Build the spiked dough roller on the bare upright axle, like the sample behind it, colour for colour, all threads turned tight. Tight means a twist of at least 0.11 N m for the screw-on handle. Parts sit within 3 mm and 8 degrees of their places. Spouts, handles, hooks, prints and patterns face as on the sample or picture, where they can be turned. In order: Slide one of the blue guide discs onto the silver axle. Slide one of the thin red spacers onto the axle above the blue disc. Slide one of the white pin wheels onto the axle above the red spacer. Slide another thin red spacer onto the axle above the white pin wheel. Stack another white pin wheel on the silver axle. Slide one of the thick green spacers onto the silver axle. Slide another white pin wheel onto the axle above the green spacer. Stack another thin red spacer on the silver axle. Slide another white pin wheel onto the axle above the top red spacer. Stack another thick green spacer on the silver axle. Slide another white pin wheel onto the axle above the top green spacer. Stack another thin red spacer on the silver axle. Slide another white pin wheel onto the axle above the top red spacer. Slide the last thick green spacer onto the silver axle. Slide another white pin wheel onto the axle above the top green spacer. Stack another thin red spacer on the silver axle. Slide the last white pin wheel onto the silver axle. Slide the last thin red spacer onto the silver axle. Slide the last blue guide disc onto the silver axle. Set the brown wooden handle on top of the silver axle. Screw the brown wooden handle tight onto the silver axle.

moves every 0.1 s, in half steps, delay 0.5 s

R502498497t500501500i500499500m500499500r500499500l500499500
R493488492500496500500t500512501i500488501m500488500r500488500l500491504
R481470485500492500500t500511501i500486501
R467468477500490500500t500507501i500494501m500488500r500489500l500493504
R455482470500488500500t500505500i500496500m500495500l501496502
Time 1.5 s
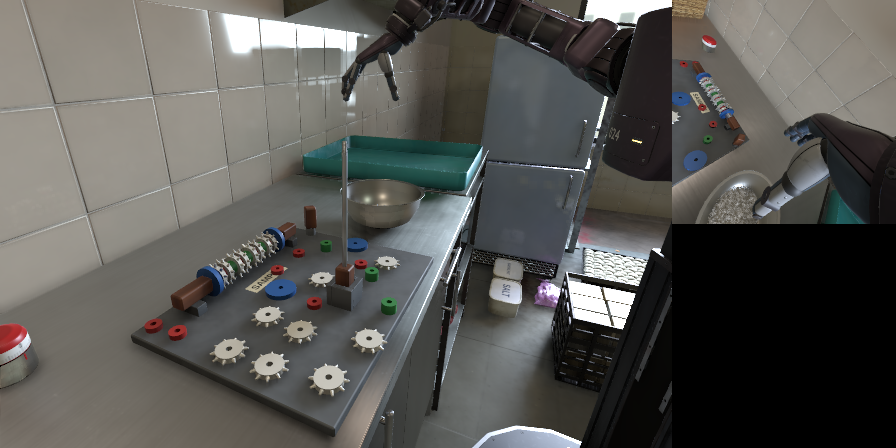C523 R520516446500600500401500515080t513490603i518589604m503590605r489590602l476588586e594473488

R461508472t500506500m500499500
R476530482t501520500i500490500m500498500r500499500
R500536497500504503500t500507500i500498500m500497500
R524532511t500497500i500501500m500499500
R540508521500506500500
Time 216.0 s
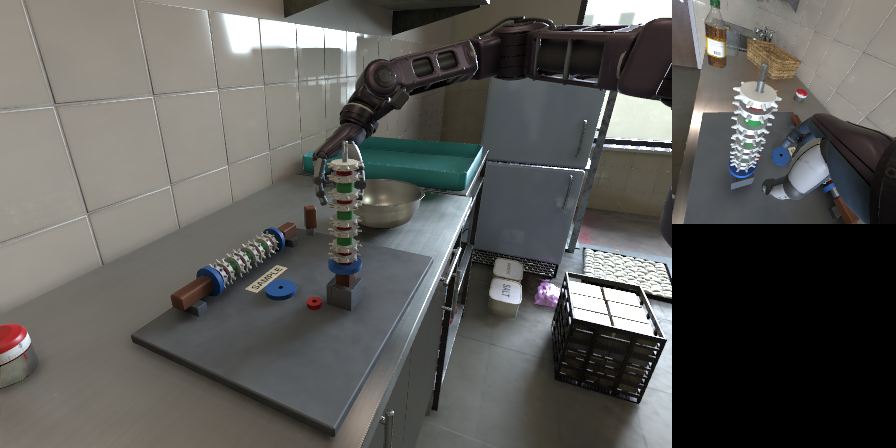C523 R503550387514594468408500461030t513509604i513568605m505536562r491534555l482533550e581497427

R484542472504464505500
R486542469504464505500
R487544467504464505500
R490544467505466504500
R492542471505472504500
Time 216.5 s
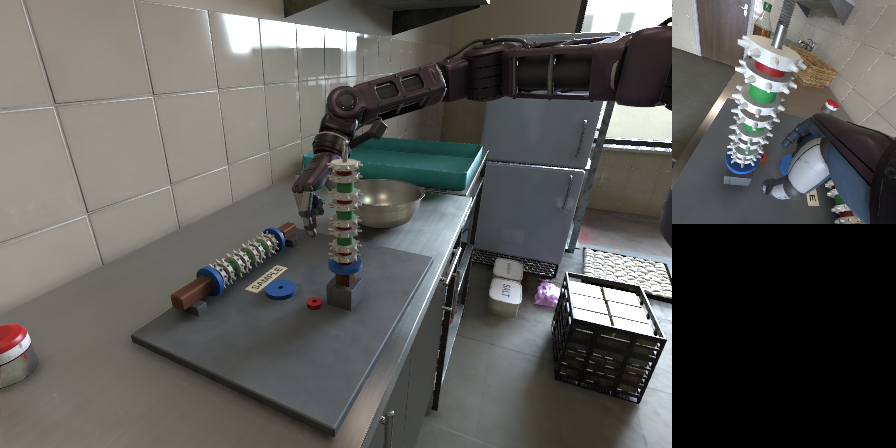C523 R497561383520595478426500433030t513509604i513568605m505536562r491534555l482533550e567506421

R494538478502482504500
R498530486500490503500e483514482
R502518491
hold
hold
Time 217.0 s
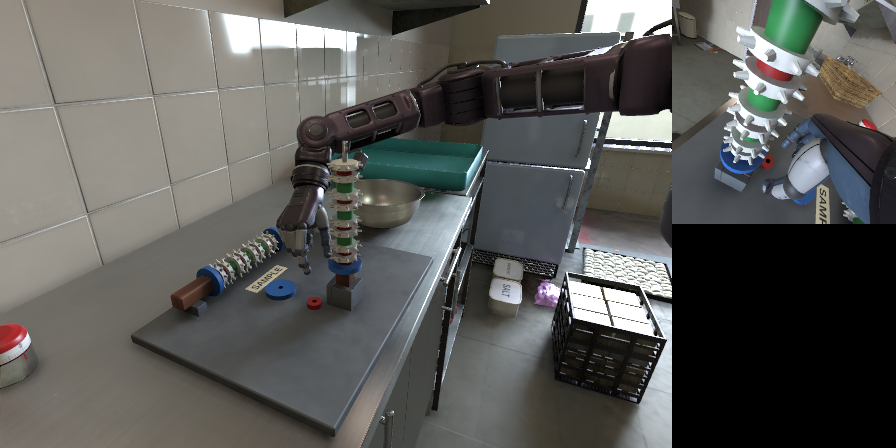C523 R493573376522597487451500413030t513509604i513568605m505536562r491534555l482533550e556514411

hold
R500498497
R500500497t500506500i500495500
R499508492
R500520487i500495500
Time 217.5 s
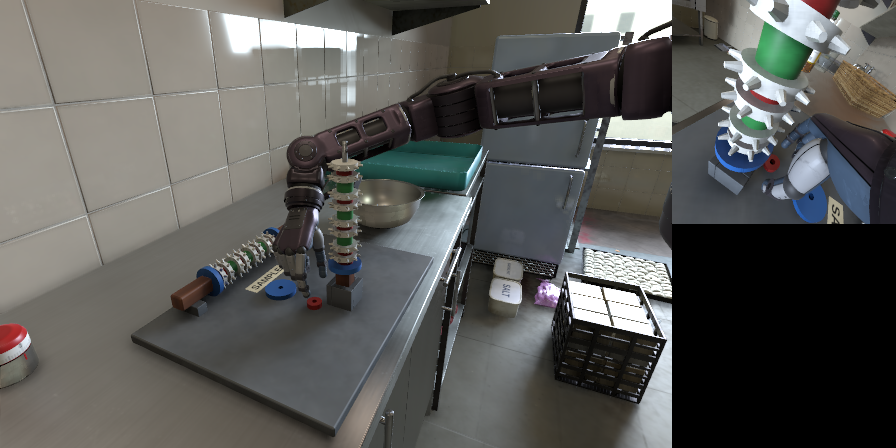C523 R493580373522597490460500408030t513509604i513568605m505536562r491534555l482533550e552518407

R498526486t500504500i500496500
R500526487t500501500i500498500
R499520492t500506499i500494499m500500499r500500499l500500499
R501514496t500501500i500498500m499500500r500499500l501500500
Rt500507499i500493499m500500499r500500499l500500499
Rt500501500i500499500m500500501r500500501l500500501
Rt499499500i499502500
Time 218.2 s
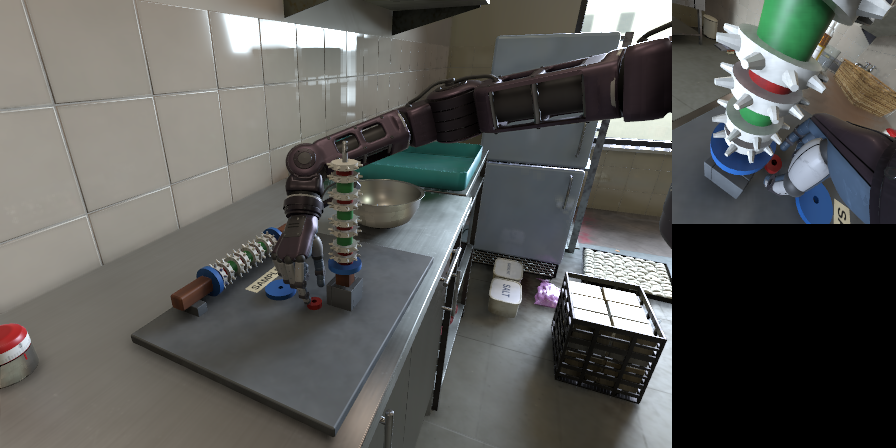C523 R492583371522597490460500408022t513515604i513563605m505536562r491534555l482533550e551520405

Rm500500501
Rt500498501
R500492497
R501484498t500499501
R502472504
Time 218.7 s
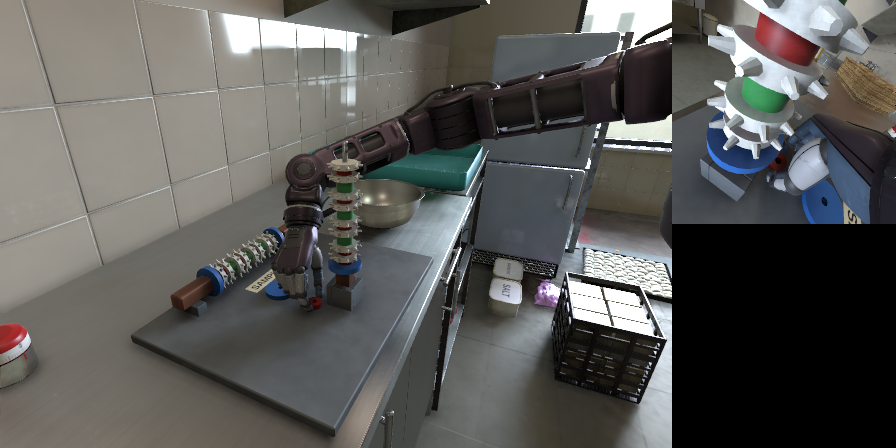C523 R492586371522597490460500409013t513521604i513557605m505536562r492534555l482533549e551522404

R504468511
R503472510
R502484504
R501492498
hold
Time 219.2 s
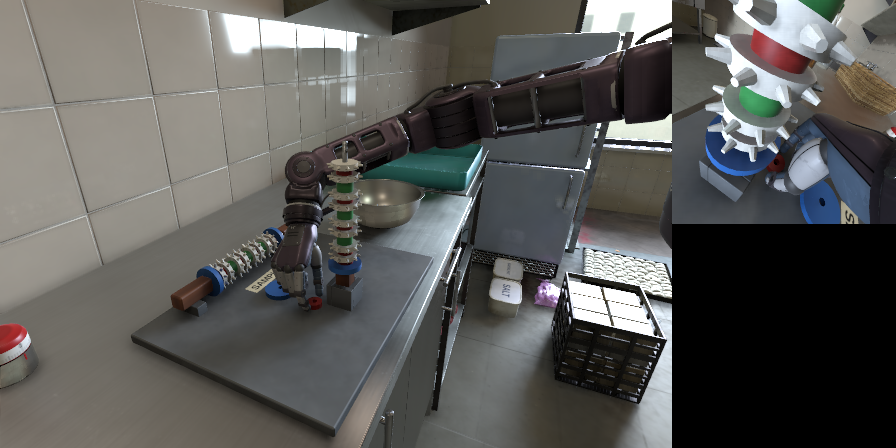C523 R492585371522597490460500409018t513518605i512560605m505536563r491534556l482533550e551521405

hold
hold
R501510493
R499520489
R500524487
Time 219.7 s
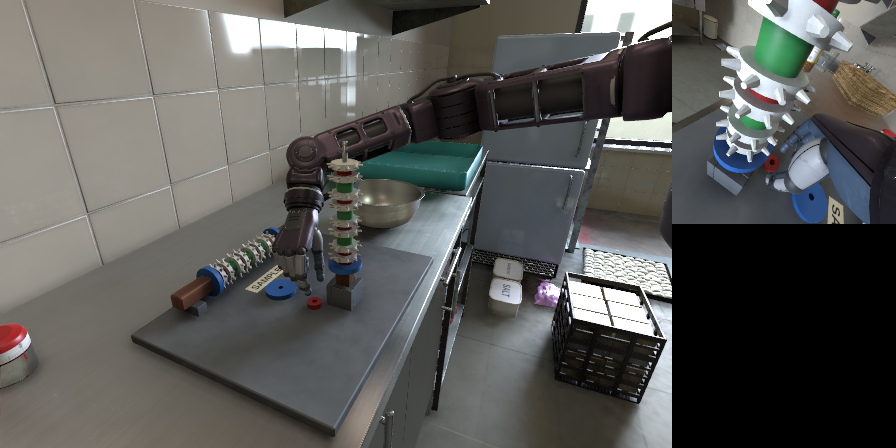C523 R492580373522597490460500409018t513517605i512560605m505536563r491534556l482533550e552518407

R501524488
R501520493
R501516496e493502492
Re495498496
hold
Rt500501499
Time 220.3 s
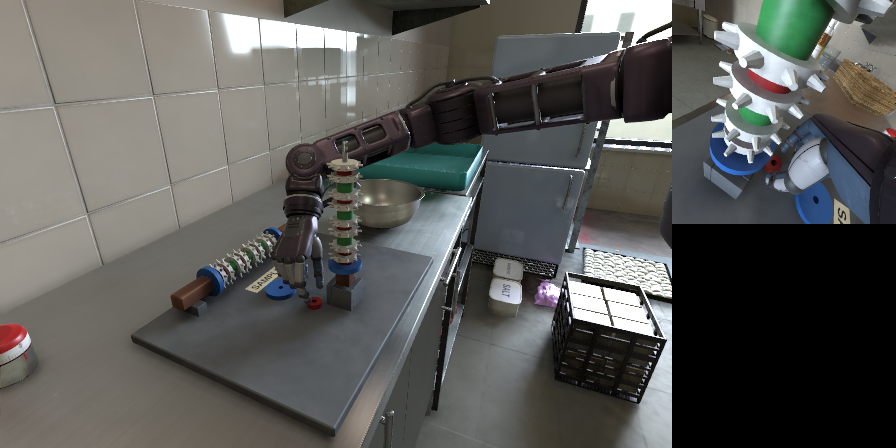C523 R492583371522597490460500409018t513517605i512560605m505536563r491534556l482533550e552521405

hold
hold
R501492496
R501482498
R502472504
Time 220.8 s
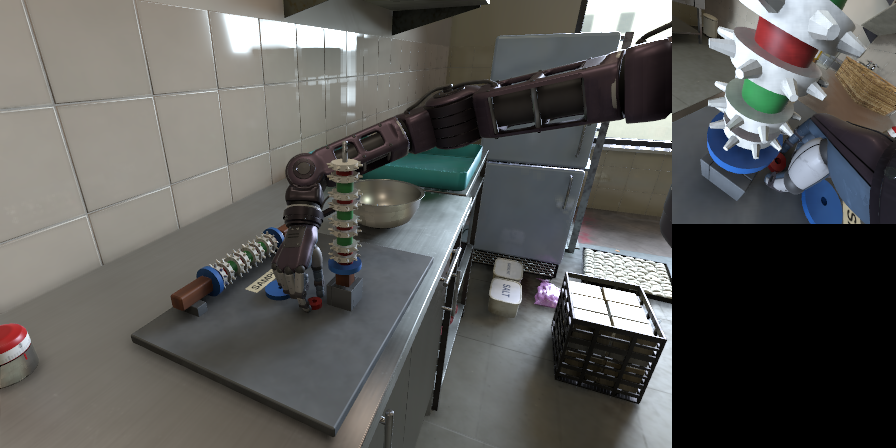C523 R492586371522597490460500409019t513517605i512561605m505536563r491534556l482533550e551522404

R504468511
R503474510
R504484505
hold
hold
R500498497
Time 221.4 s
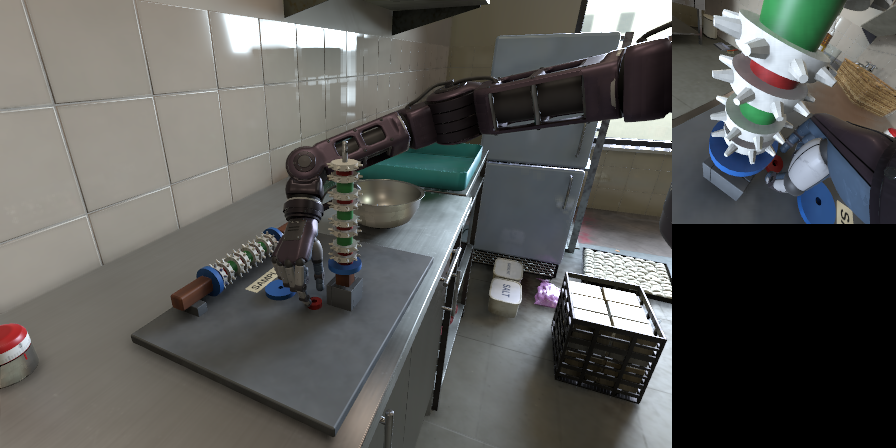C523 R492582371522597490460500409018t513518604i512561605m505536563r491534556l482533550e552520405

hold
R500500497
R501510493
R500518487
R499524484
R500524487
R501522493
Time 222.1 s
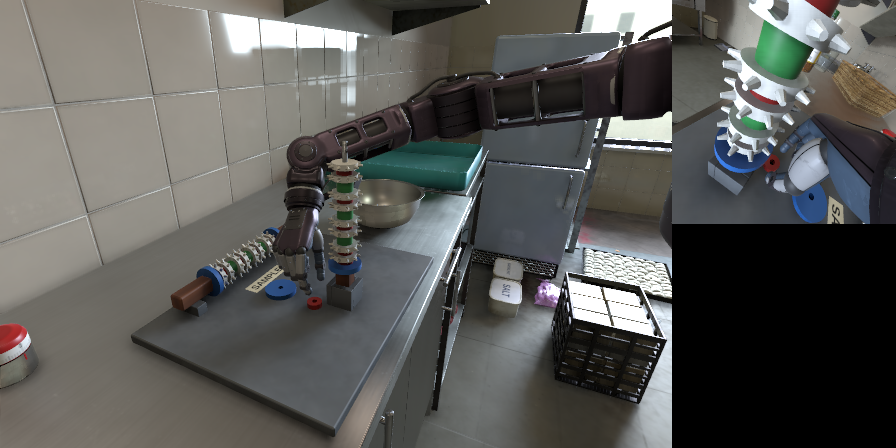C523 R492580373522597490460500409018t513518604i512561605m505536563r491534556l482533550e552518407

R501514496
hold
hold
hold
R501500498
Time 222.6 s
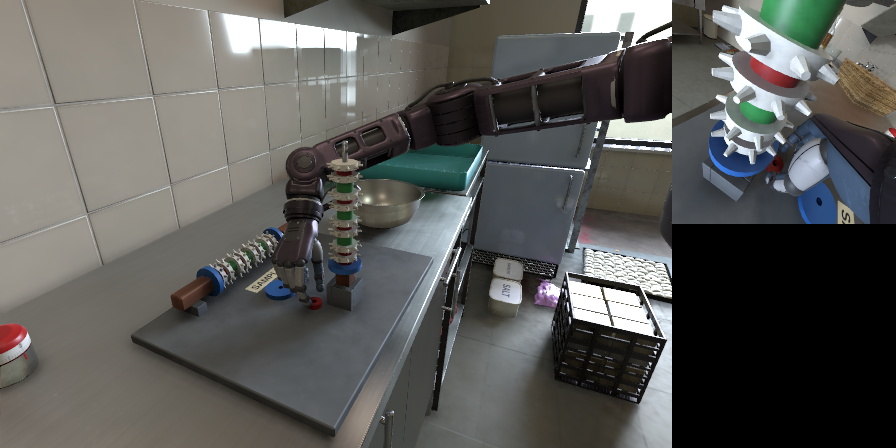C523 R492584371522597490460500408018t513518604i512561605m505536563r491534556l482533550e551521405

R501498498
R501492498
R501484498
R502474504
R503468510e501476511
R503474510
R504484505
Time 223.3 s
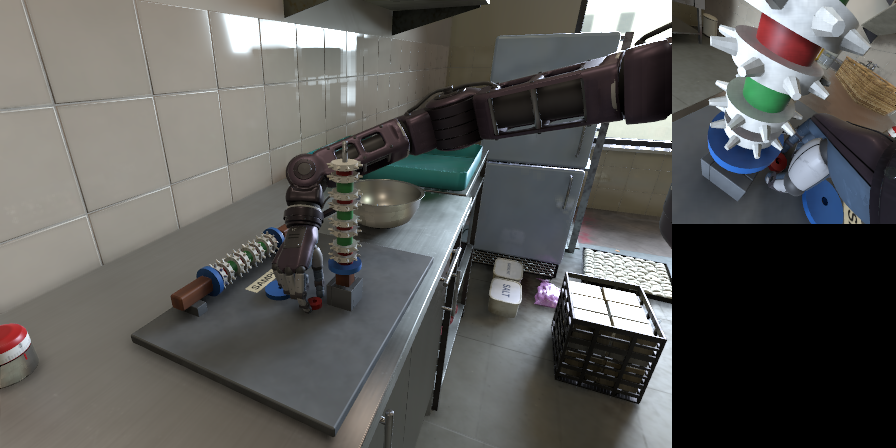C523 R492586371522597490460500409018t513518604i512561605m505536563r491534556l482533550e551522404

R503492500
hold
R500498497
hold
R501500496
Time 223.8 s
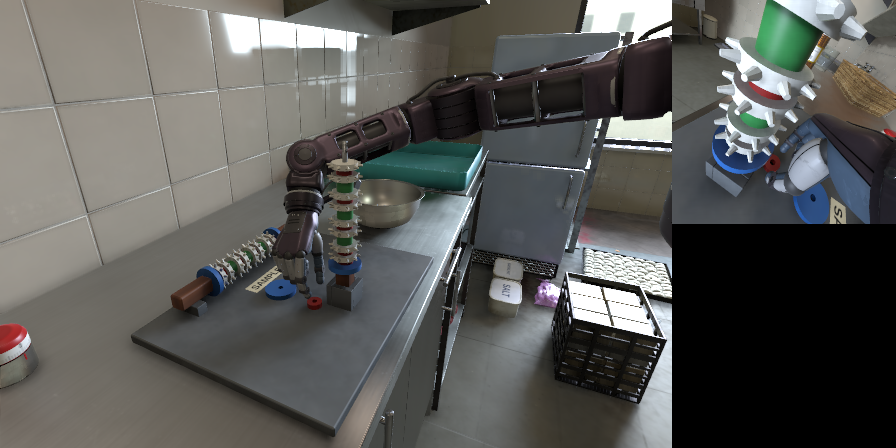C523 R492580373522597490460500409018t513518604i512561605m505536563r491534556l482533550e552518407

R501510493
R500520487
R500524487
R500524487
R501520493
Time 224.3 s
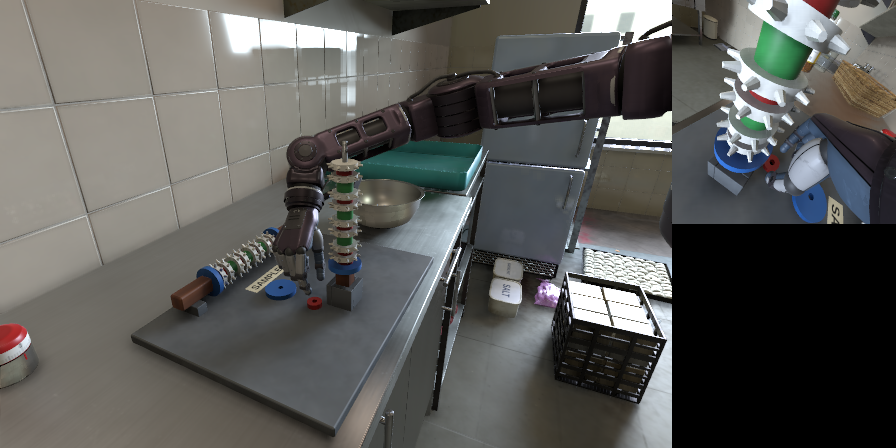C523 R492580373522597490460500409018t513518604i512561605m505536563r491534556l482533550e552518407

R501514496
R501508498
hold
hold
R501492496
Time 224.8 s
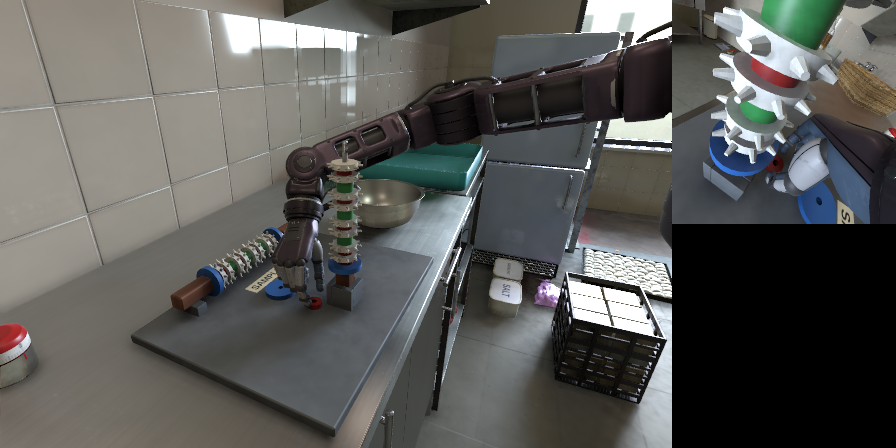C523 R492584371522597490460500409018t513518604i512561605m505536563r491534556l482533550e551521405

R501482498t499499501
R502472504
R504468511
R503474510
R502482504t500501500
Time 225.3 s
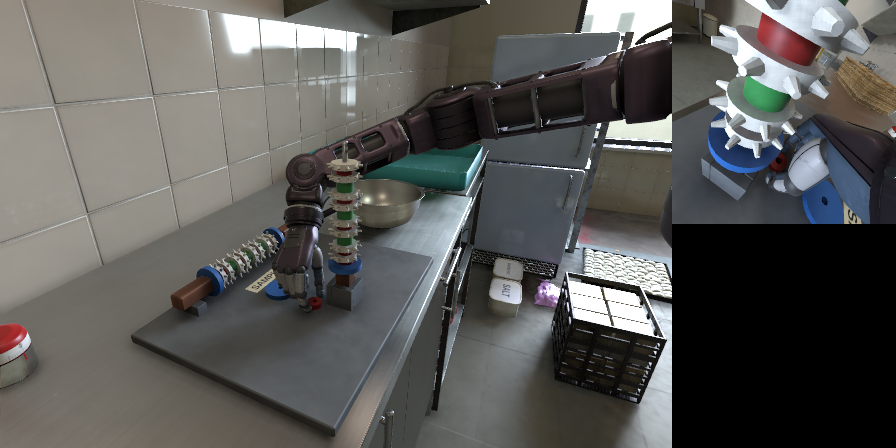C523 R492586371522597490460500409018t513518604i512561605m505536563r491534556l482533550e551522404

hold
R501496498
hold
hold
hold
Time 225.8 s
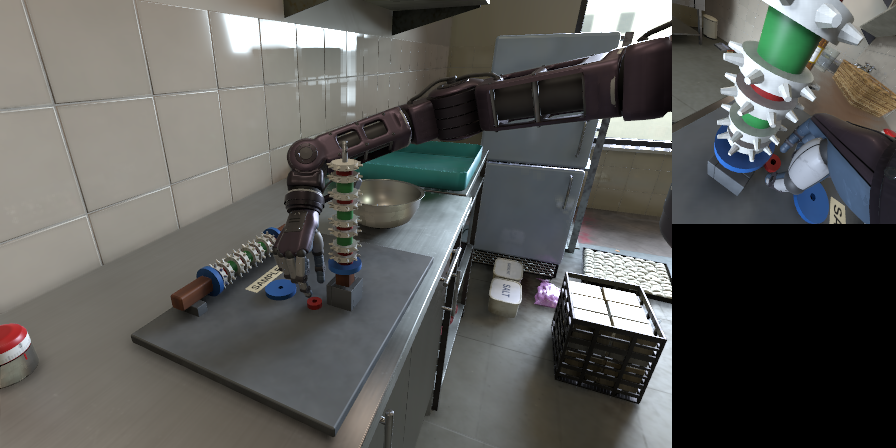C523 R493580373522597490460500409019t512517605i512561605m505536563r491534556l482533550e552519407

hold
R501510493
R500520487
R498526486501498498500
R500524487
R499520492
R501514496
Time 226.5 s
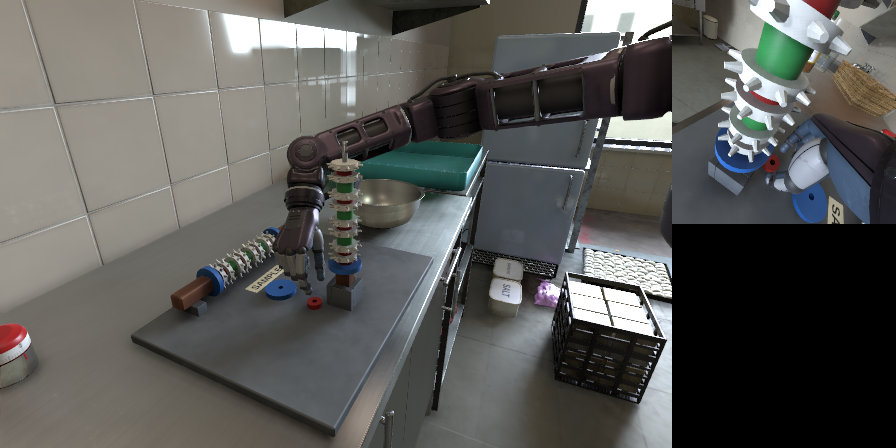C523 R493580373522597490460500409018t512518605i512561605m505536563r491534556l482533550e553518407

R502506497
R501502498
hold
hold
R502492497t500500499e501488506
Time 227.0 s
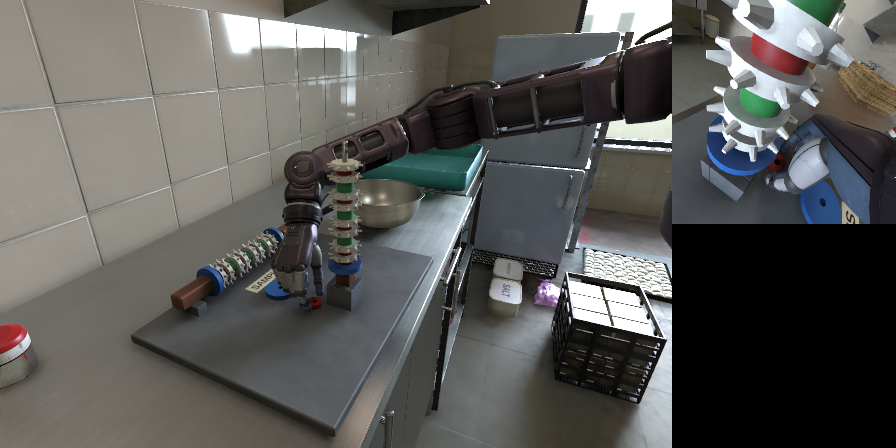C523 R492586371523597491460500408018t512518605i512561605m505536563r491534556l482533550e551522404

R501484498
R501472506
R503468510
R504474508
R504484505
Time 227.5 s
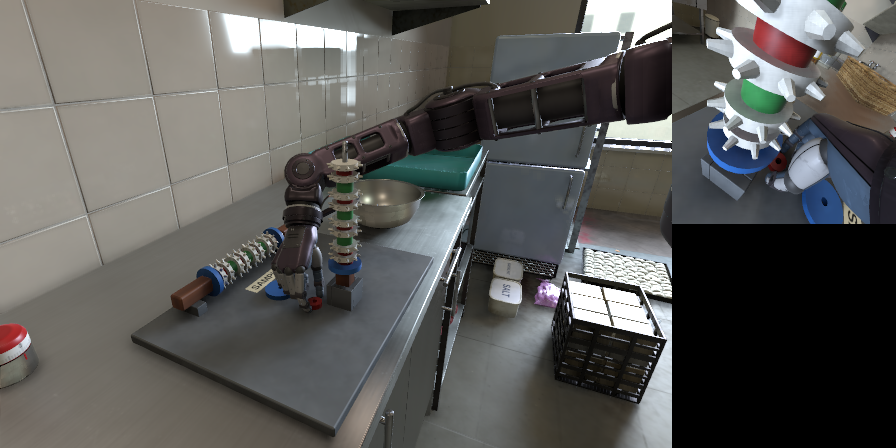C523 R492586371523597491460501408018t512518605i512561605m505536563r491534556l482533550e551522404

hold
R501496498
hold
hold
R499510492
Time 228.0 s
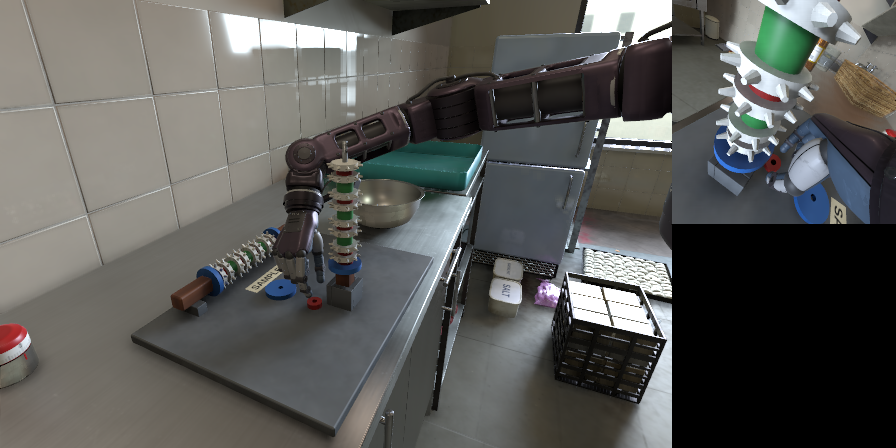C523 R493580373523597491460500408018t512518604i512561605m505536563r491534556l482533550e552518406

R500520487
R499526484
R499524489
R501520493
R501514496
hold
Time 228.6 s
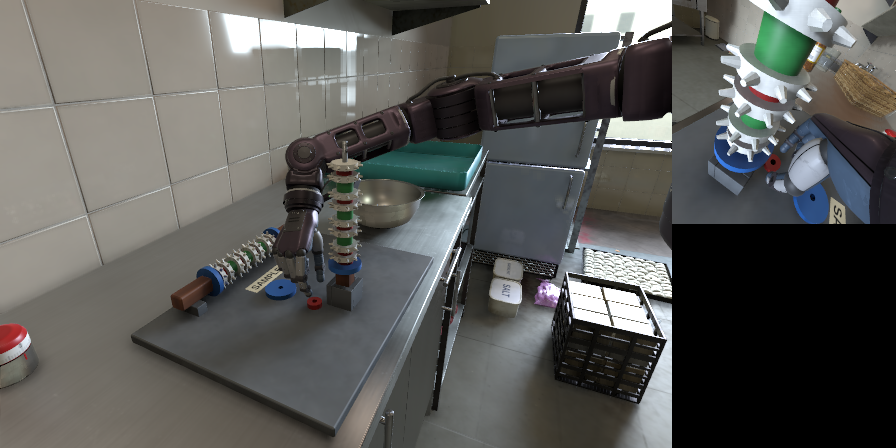C523 R492581372523597491460500408018t512518604i512561605m505536563r491534556l482533550e552518406

hold
hold
R502492497
R501484498
R502472504
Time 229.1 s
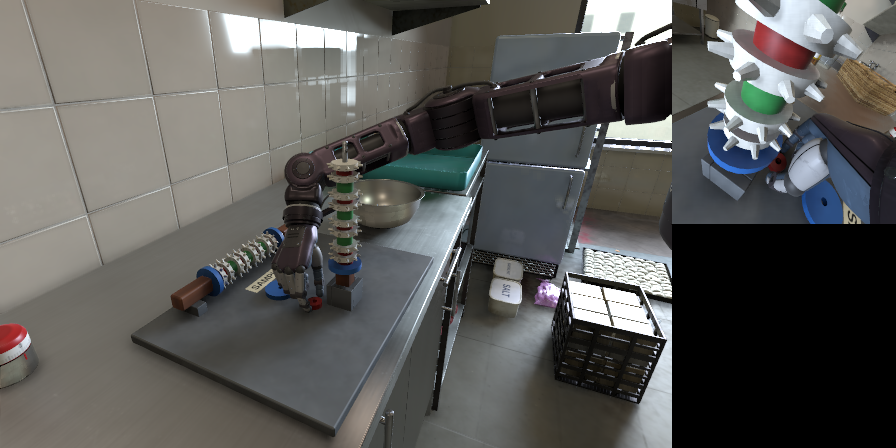C523 R492586371523597491460500408018t512518604i512561605m505536563r491534556l482533550e551522404

R503468510
R503472510e509480512
R504484505e507484508
hold
R500498497
R500498497
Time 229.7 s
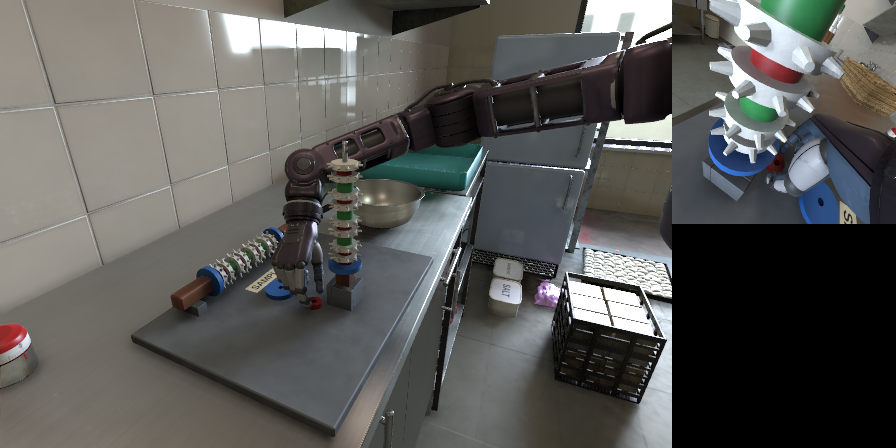C523 R492583371523597491460500408018t512518604i512561605m505536563r491534556l482533550e551521405

hold
hold
hold
R501510493
R500520487
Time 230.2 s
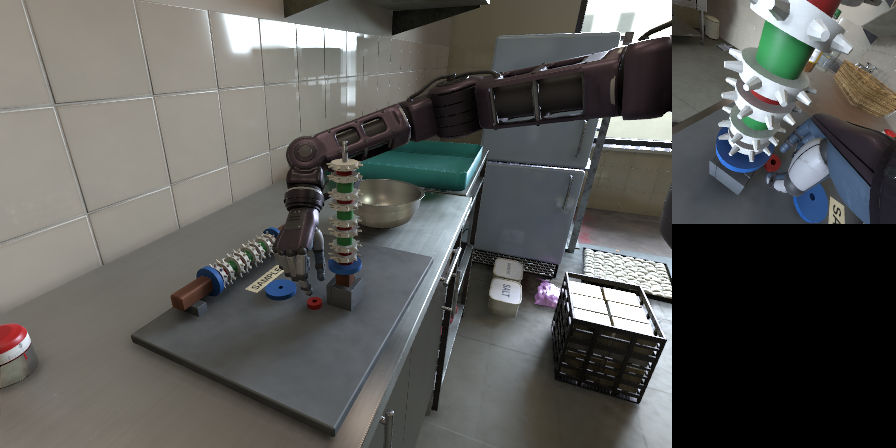C523 R493580373523597491460500408018t512518604i512561605m505536563r491534556l482533550e552518407

R498524486
R499524489
R501522493
R502514494
R501506496
hold
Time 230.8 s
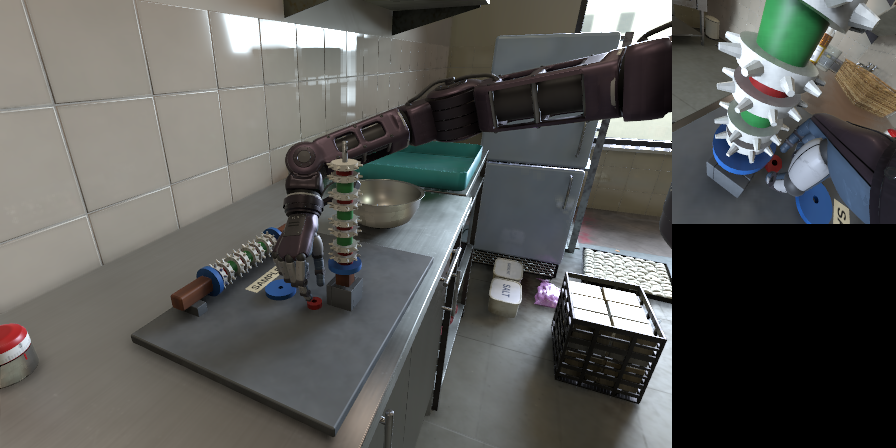C523 R492582372523597491460500408018t512518604i512561605m505536563r491534556l482533550e552519406

R501500498
hold
Rt500500501
hold
hold
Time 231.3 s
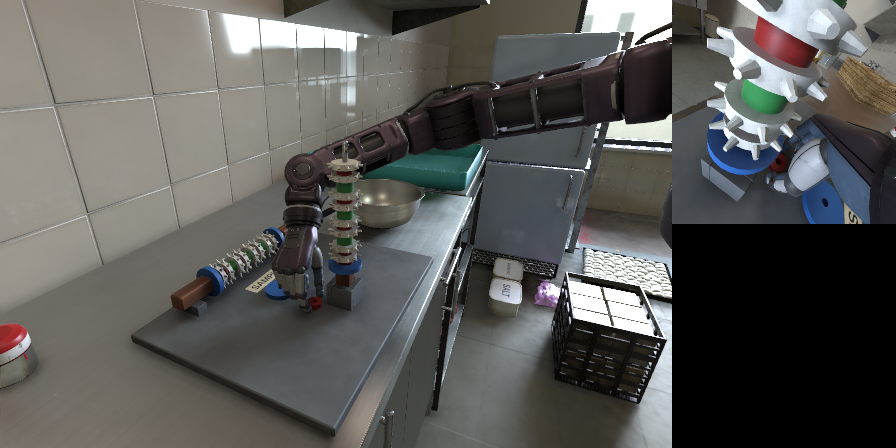C523 R492586370523597491460500408018t512518604i512561605m505536563r491534556l482533550e551522404

Rt500499500
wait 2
Rt500505500i500496500
hold
R501500498
Rt500506500i500496501
R501500496499502502500i500496500
Rt500506500i500495500
R502502497500500500500t501508498i501494498m500500499r500500499
R501502496t501513496i502489497m500500498r500500497l501500498
Rt502517494i503486495m500500497
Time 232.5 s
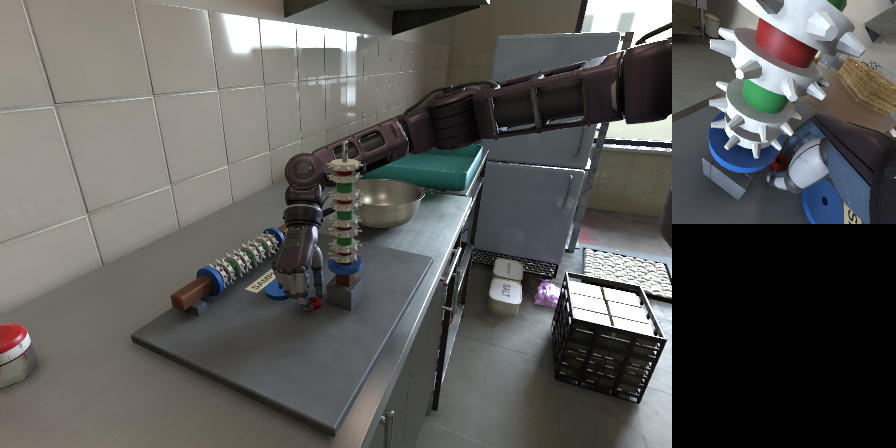C523 R492586371523597491460501408014t513520605i513558605m505536563r491534556l482533550e551522404

Rt501517495m500500497
R500492497499502502500i501486495m500500497r500500498l501500498
R499476502499504502500m500500497r500500498
R495460509500512500500t502514496i501488496r500500498l500500498
R494450518500522500500t502509498i501493498m500500497r500500498l500500498
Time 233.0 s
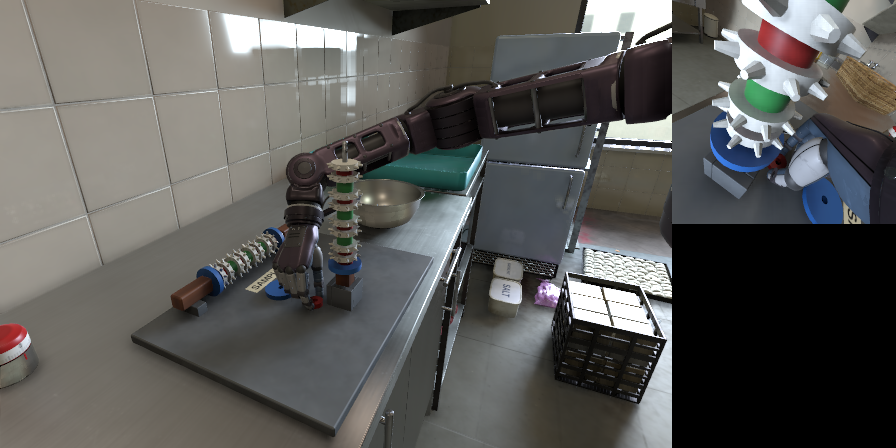C523 R492586371522597491460501408010t513522605i513554605m505536562r491534555l482533550e551522404

R492446527500530500500t502508499i501494499r500500498e523460533
R492446529500534500500t501508498m500500498r500501498l500501498
R495448529500538500500m500501499
R498450526500538500500t500507498i501492498
R503448525500538500500
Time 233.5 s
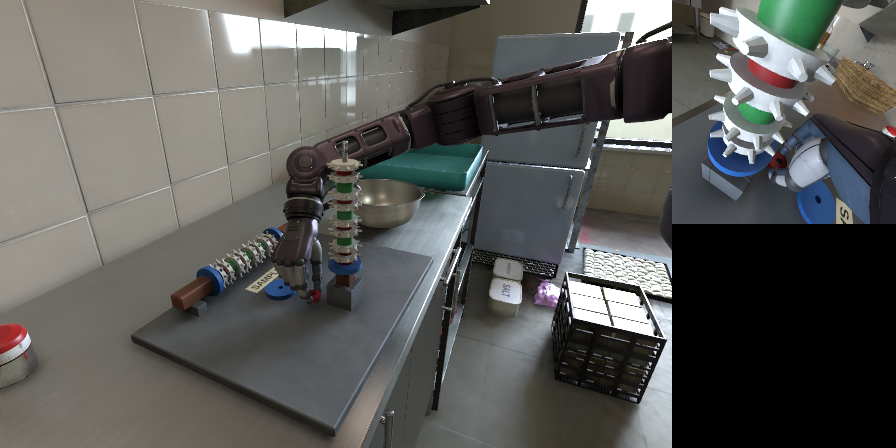C523 R492582372522597490456500410009t512524604i513554605m505537557r492534552l483533547e552520406

R507448523500536500500
R511446521500538500500r500501499
R514446518500538500500t501509498i502490497m500500499e542444525
R515444517500538500500t500508498i501491498
R515444517500536500500t501509498i502490498l500501499
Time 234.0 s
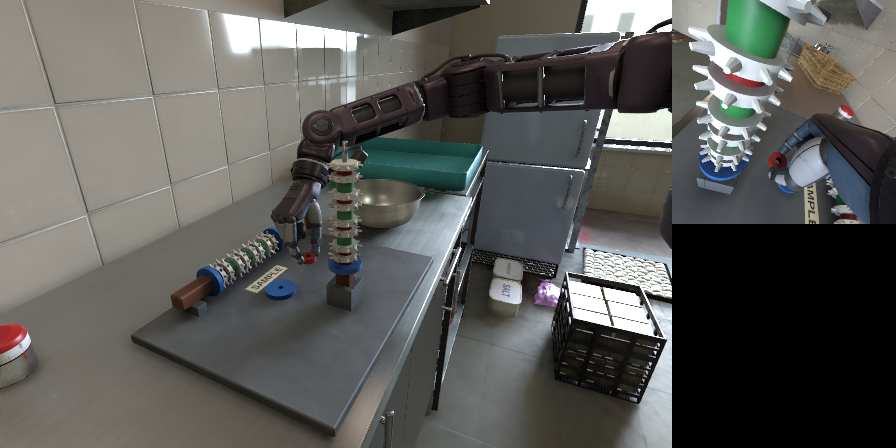C523 R490569379517597483431500428010t513524604i513556606m505537555r492535549l482534544e560510415

R516444515500538500500t501511497i501489497r500501499
R515446514500538500500t501513497i502487496m500500499
R513444513498538499500t501511497i501489496
R513446510498536499500t501513496i502488496e531444499
R512446507500538500500t501512497i501490497e528446496
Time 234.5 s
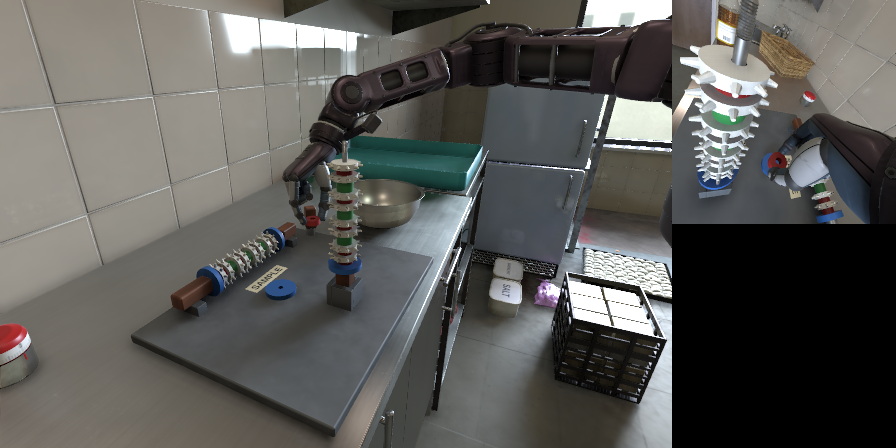C523 R492555385511597479411500455010t513524605i513555605m505537554r492535548l482534544e570497422

R513448503500538500500t501507498i501493498e527460498
R516448495501538498500t501508498m500500501e524468498
R520450488501538498500t501510498i501491498e522464494
R523450477500538500500t501511497i502489497e519460489
R527452468500538500500t501513497i502487497m500500499e515458487
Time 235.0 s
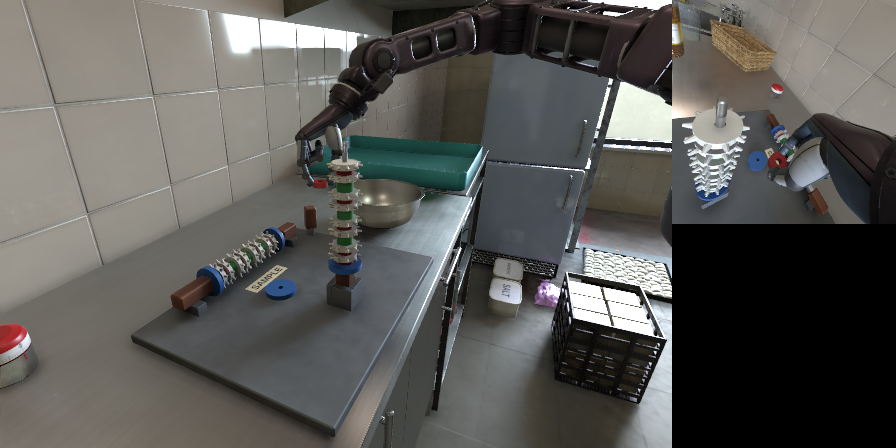C523 R495541389503597476401500487010t513524605i513554605m505537553r492536548l482535543e579484424

R531456460500536500500t501514496i502485496e511458483
R531462456498532499500t501515496i502484495
R528474461498524499500
R521486466500516500500
R513494477500510500500t501513496i502487496
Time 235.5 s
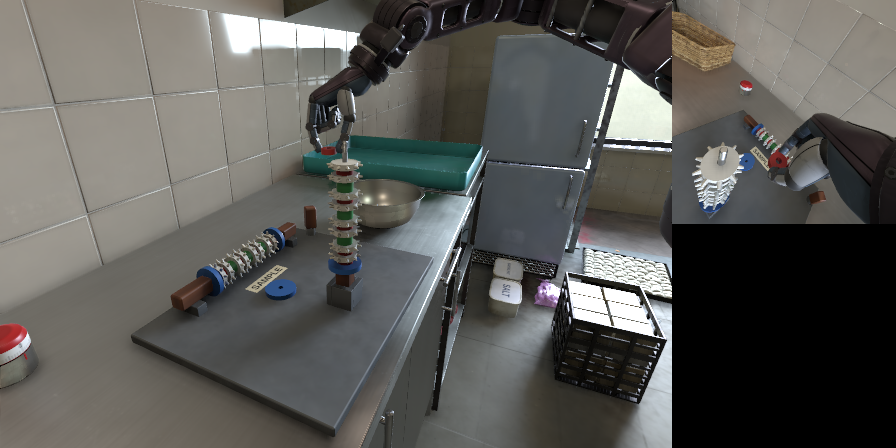C523 R500528388495597477402500521010t513524605i512555605m505537554r492536548l482535543e585473422

R507498488t501509498i501492498m500501500
Rt501507498i501493498m500500501
hold
Rm500500502r500499501l500499501
R499500494
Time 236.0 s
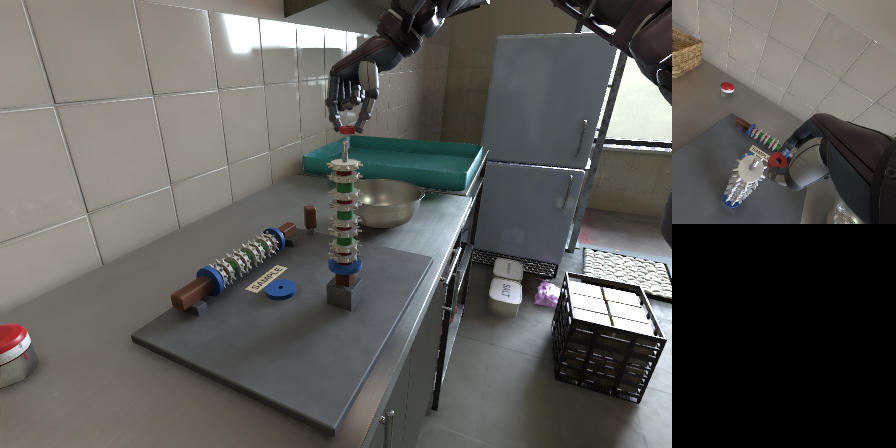C523 R507520379489597478410499544009t513524605i513554605m506537552r492536548l482535543e586465418

R497500490
R494500488
R493500487
R494500488
R495500486
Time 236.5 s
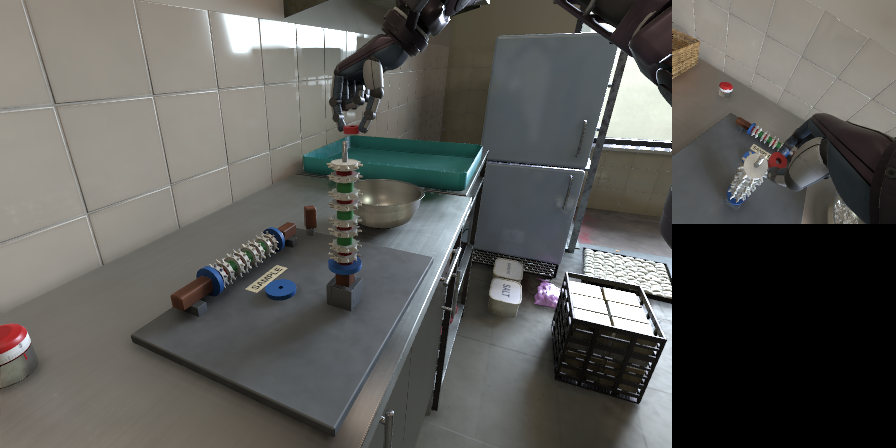C523 R507519378489597478411500546010t513523605i512555605m506537554r492536548l482535544e586464418

R495502486
R495502486
R496504489
R498508493
R500510497
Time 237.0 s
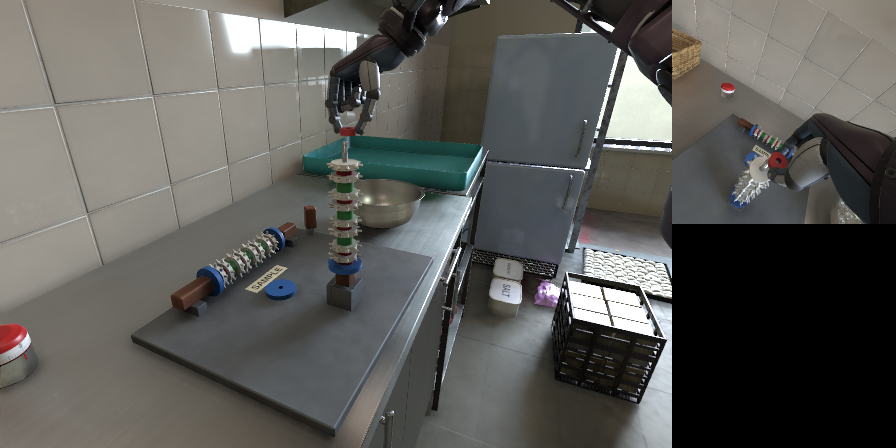C523 R506520376489597478411500546010t513523605i512555605m506538554r492535549l482534544e584463417

R500510497
R500508497
hold
hold
hold
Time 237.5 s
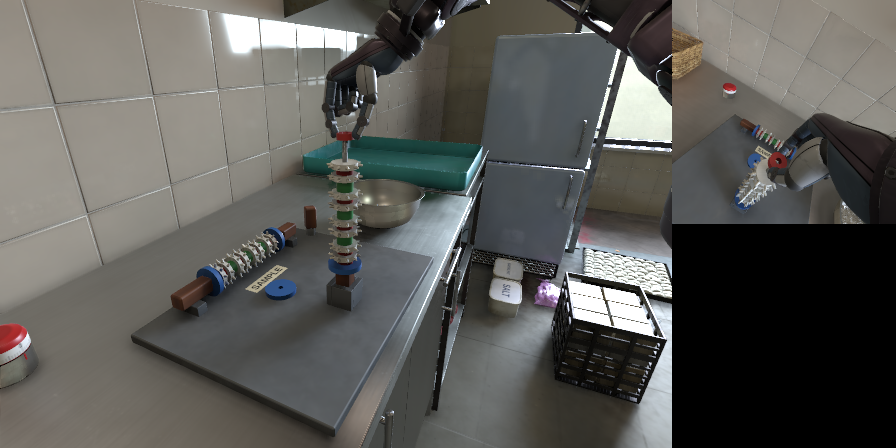C523 R505521374489597478411500546010t513523605i512555605m506538554r492535549l482534544e581463416

R501514498
R501528498e492506501
R500530497
R500522497
R501512496
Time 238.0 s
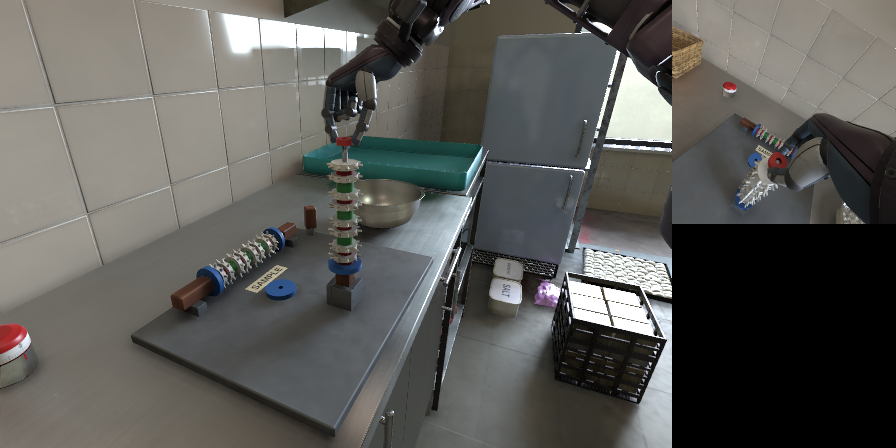C523 R505523374489597478411500546010t513523605i512555605m506538554r492535549l482534544e581464416

hold
hold
hold
R500498497t500504499i501496499
R500494497t500499500i500499500
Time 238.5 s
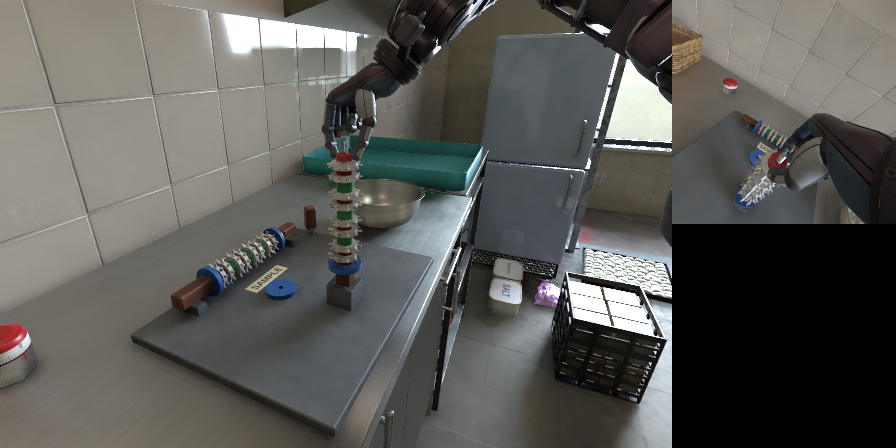C523 R505528374489597478411500546010t513523605i512555605m506538554r492535549l482534544e579466416

R501488498t500498500i500502500
R503486502t500496500i500504500
R507490523500496500500t500490500i500511500m500500502r500500502l500500501
R510496546497490500500t500482500i500519500m500499504r500499504l500500502
R503516565493478502500i500515500m500499506l500500503e554558547
R492538572492470504500m500499505r500500503e546574546
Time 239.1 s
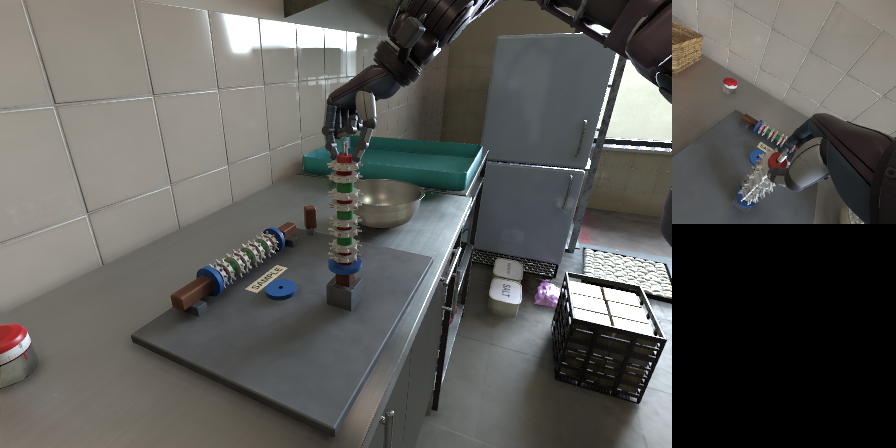C523 R505528374489597478411500546011t513523605i513555605m506538554r492535549l482534544e579466416

R473564565490466503500m500500504r500500502l500500502e518568532
R457578545490466503500t500499500r500499503l501499503
R445590526490468503500
R440594509490470503500
R438596495490470503500
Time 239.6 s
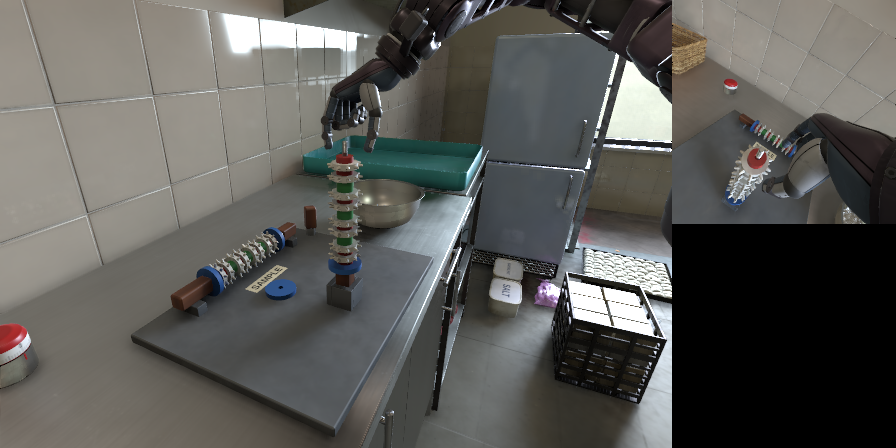C523 R506527382490596475408500539035t513507605i512573606m506537558r492534552l481534546e587471422

R439594483490468503500
R442594473492466501500
R450590464490464500500
R461580459493466499500
R471570462494472501500
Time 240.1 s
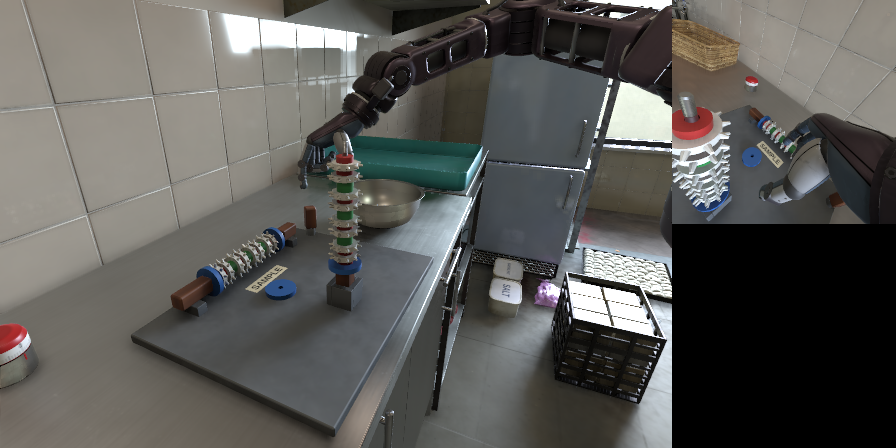C523 R496548393497593464401501510040t513503605i513575606m506537562r492533555l482533550e582488426

R481552472497482500500
R490538480497490500500
R497518490
hold
hold
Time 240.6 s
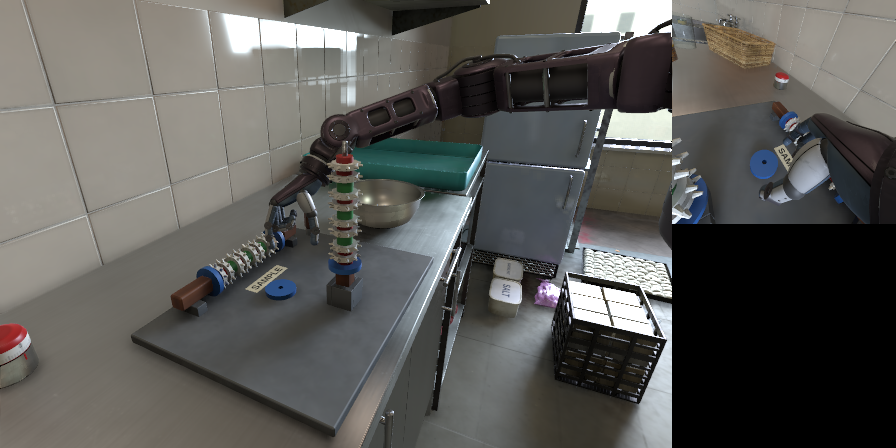C523 R482571387509590457402501481040t513503605i513575606m506537562r492533555l482533550e564513418

hold
hold
hold
R500498497
hold
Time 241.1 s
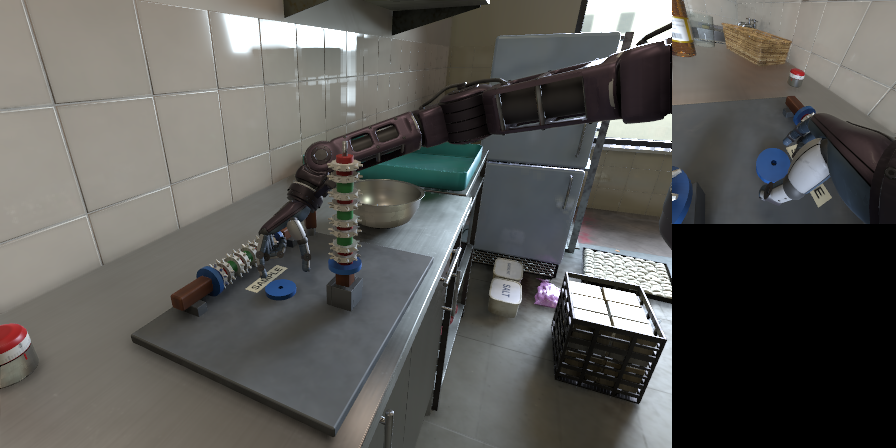C523 R480580383513589456404500472040t513503605i513575606m506537562r492533555l482533550e559521412

hold
hold
R496508492t500502500i500498500
R494518488t500508500i500493500m500500499r500501499l500500499e487506487
R494526485t500502500i500498500m499500500r500501500l500499500
R496526489t500498500i500502500
R496522492m500500501r500500501l500500501
R498514496
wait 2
